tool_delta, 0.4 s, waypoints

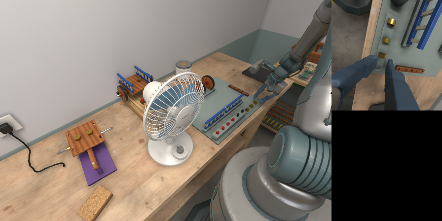R 484 604 703, -19 96 22, -62 -30 73, 24. Base. Camera 658, -3 70 71, 100 4 0

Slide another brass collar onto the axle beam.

R503500501 B500500500
